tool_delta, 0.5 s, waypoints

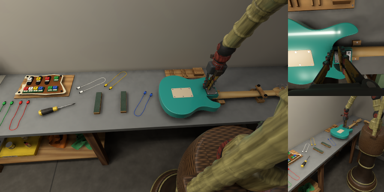R 415 731 670, -1 100 0, 100 1 8, 16. Base. Camera 832, 2 78 62, 100 -3 0

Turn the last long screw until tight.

R495498493500500424501 B500500500
